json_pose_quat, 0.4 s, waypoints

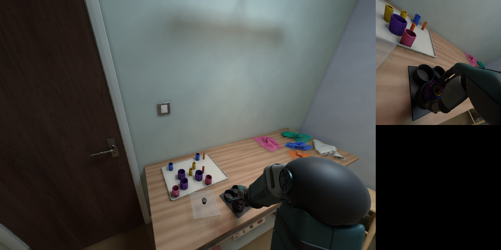R 482 -90 841, 1 0 -100, 97 -25 1, 32, tips 15 14 124, 15 78 125, 6 45 63. Base. Camera 32 177 1530, 90 4 -44, 4 -100 0
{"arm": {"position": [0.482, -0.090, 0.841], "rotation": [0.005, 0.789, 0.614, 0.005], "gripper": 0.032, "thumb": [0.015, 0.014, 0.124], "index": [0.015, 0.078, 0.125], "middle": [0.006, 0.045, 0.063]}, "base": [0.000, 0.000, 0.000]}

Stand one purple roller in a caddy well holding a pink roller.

{"arm": {"gripper": 0.043, "thumb": [0.015, 0.006, 0.124], "index": [0.015, 0.086, 0.125], "middle": [0.006, 0.044, 0.068]}}
